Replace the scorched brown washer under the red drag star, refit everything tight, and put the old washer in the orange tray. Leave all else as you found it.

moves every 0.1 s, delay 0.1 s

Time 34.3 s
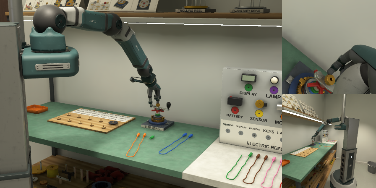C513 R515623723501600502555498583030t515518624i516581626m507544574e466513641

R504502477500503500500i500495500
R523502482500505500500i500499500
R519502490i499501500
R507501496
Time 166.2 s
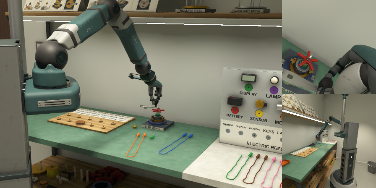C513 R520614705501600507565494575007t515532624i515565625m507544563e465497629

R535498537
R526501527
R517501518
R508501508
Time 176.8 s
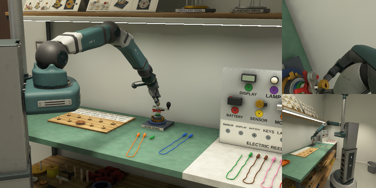C513 R522624728531595496519498598008t515530624i516562625m506544568e464522641

R500503500
R500504499
R500503500
R501502500500501501500i500497499
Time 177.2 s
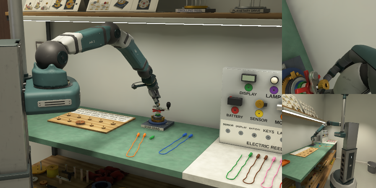C513 R522625728531595496519498598008t515530624i516562625m506544568e464523641

R501500500501505504500
R502500500502510508500
R503500500504515511500
R504500500505518514500
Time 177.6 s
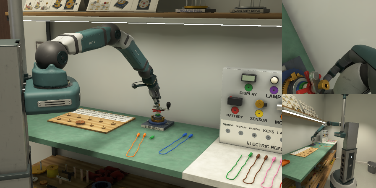C513 R522625728525597495527498596009t515529624i516562625m506544568e465524641

R504500499507521515500
R504500498509523515500t501506499i500497499
R503500497510524515500t501507499i500496499m500500499
R503501497511524514500
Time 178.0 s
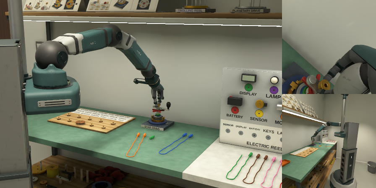C513 R522625728502600501555497583009t514529624i516561625m506544568e466525640

R502501497512522512500t501505499i500497499
R502501497512520511500
R501501497511516508500m500500501
R501501498509512506500t501503500i500498500
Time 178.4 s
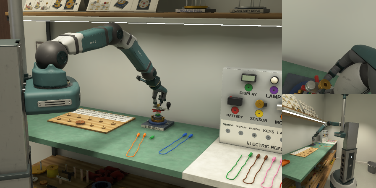C513 R522625727487597521580498559008t514530624i515562625m507544567e468523639

Rt500501500i500499500m500499500
R501500499501502501500t500499500i500501500m500500499
Rt500497500i500503500
Rt500495500i500505500
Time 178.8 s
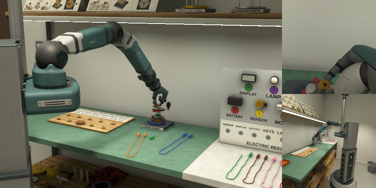C513 R522626727484594531587498550009t514529625i515563625m507544567e468522638

R500500500t501494500i500507500m500500502
Rt501496500m500501503
Rm500501504
Rm500499505
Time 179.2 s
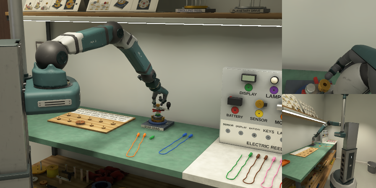C513 R523626727484594531587499550019t514523625i515569625m507544568e468522638

hold
R499499500499498499500t501495500i500506500m500499503
R497496501494490495500
R494494503488482491500t500495500
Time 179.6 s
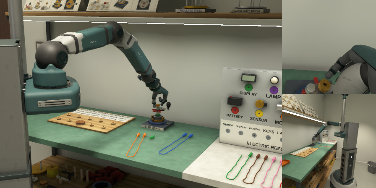C513 R522626727484594530586498551020t515522625i515572625m507543573e468522638

R486494506487478489500
R479497506488477489500
R479498498490480490500
R482499487493484491500
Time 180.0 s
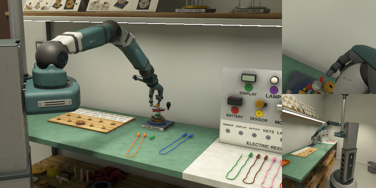C513 R517624728493599509566498575028t515517625i515576625m507544574e465521640

R485499481496491495500
R491499482
R503500497500501500500
R515501511
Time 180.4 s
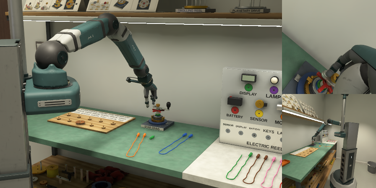C513 R511623721501600501554498584028t515517625i515576625m507544574e463513639

R520504509500502500500
R518504500500503500500
R514502489500503500500
R509502481500503500500i498499500
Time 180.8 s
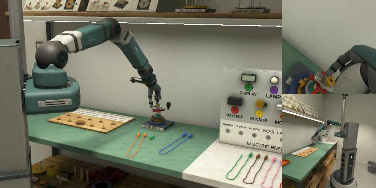C513 R518624725501600502556498583028t515517625i516578625m507544574e465519639

R499501475i498494500
R487500476i499490500
R477497494500498500500i501488500
R476496516500496500500i501496500
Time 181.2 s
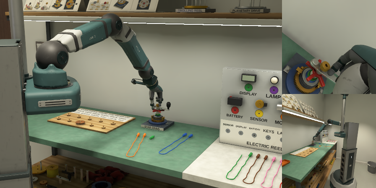C513 R518625716501600502558498581029t515517625i514578625m507544574e466513637

R493499523499497500500i501501500
R512501520
R519502510500502500500
R518503500500503500500
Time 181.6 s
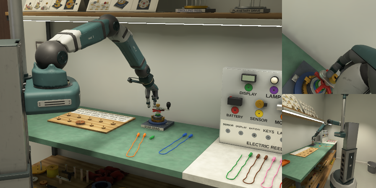C513 R515624724501600501555498584027t515517625i515575625m507544574e464516639

R514503489500503500500
R509502480500503500500i498500500
R499501474
R490501473i499491500
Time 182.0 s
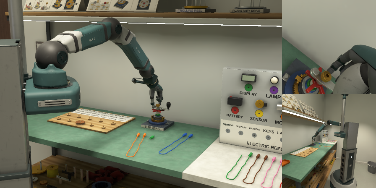C513 R520625722501600502557498582032t515517625i515584626m507544574e466517638

R490500483i501489500
R496499494i501496500
Ri501500500
hold
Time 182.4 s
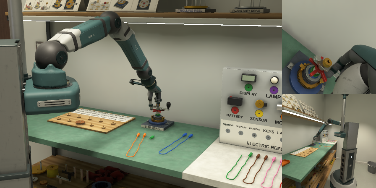C513 R517625714501600502558498581027t515517625i514575626m507544574e466511636

R498499501
R488497511500498500500
R481496522500496500500
R493497525500497500500
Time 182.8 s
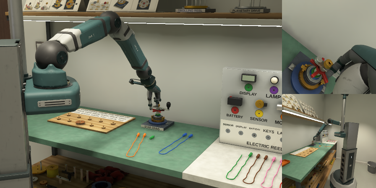C513 R515624716501600502557498582028t515517625i515576626m507544574e465511637

R510500520
R518503510500501500500
R518504500500502500500
R515503489500503500500i499502500
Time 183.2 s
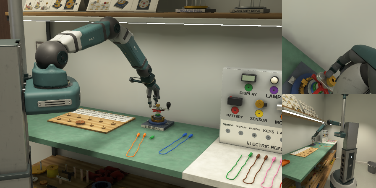C513 R516624725501600501555498583027t515517625i516574626m507544574e465518639

R510503480500503500500
R499502474
R487500476i499492499
R477497495500498500500i500491499
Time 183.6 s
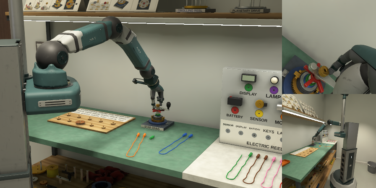C513 R520625718501600502558498581031t515517625i514583626m507544574e467515637

R476495515500496500500i500497500
R492498522i501500500
R511501520
R519503510500501500500i500501500
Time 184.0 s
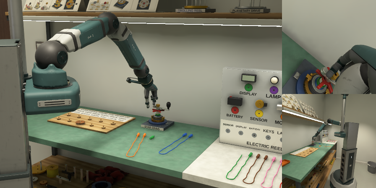C513 R513624722501600502555498584027t515517625i515575625m507544574e463514639

R518504500500502500500
R515503489500503500500i499504501
R510503480500503500500i499501500
R499501474i499496500
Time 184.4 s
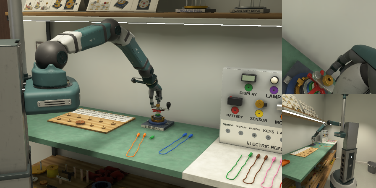C513 R519625724501600502557498582030t515517625i516581626m507544574e466519639

R487500476i499492500
R477497495500498501500i500490500
R476495515500496500500i501496500
R493498522i501500500
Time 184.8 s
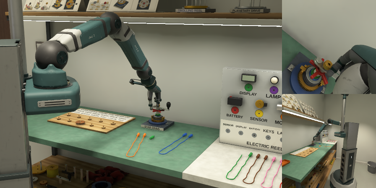C513 R515624717501600502557498582028t515517625i514576626m507544574e465512637

R512501519
R519503510500502500500
R518503500500503500500
R514503489500503500500i498503500
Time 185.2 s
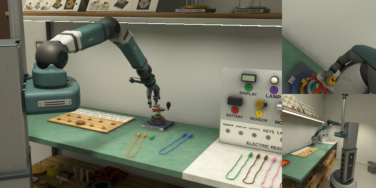C513 R516624725501600502555498583027t515517625i516574626m507544574e465518639

R510502480500503500500
R499501474
R487500476i500492499
R478497495500498500500i501491499
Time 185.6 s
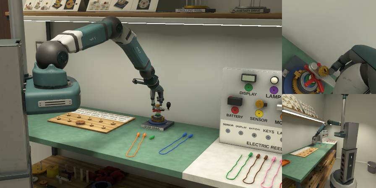C513 R520625718501600502558498581031t515517625i514583626m507544574e467515637

R477496516500495500500i501497500
R492499522i500500501
R511500519
R519502510500502500500i500501500
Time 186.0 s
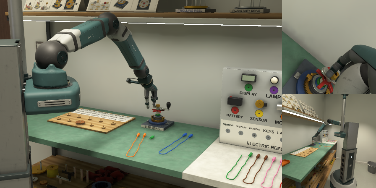C513 R513624722501600502555498584027t515517625i515575625m507544574e463514639

R518504500500503500500
R515504489500503500500i499504500
R511502480500503500500
R499501474
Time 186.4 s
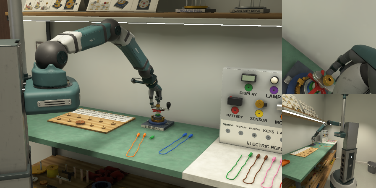C513 R519625724501600502557498582030t515517625i516581626m507544574e466519639

R487500476i499492499
R478497495500498500500i501491499
R476495515500496500500
R492498522i501500500
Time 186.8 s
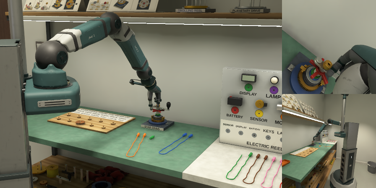C513 R515625717501600503557497582028t515517625i514576625m507544574e465512637

R511501520
R519503510499501500500
R518504500500502500500
R514503489500503500500
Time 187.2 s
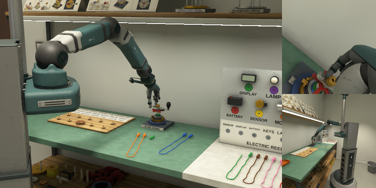C513 R516625725501600501555498583027t515517625i516574625m507544574e465518639

R510502480500503500500i498500501
R499501474i498496500
R489501474i499492500
R490500483i501490500
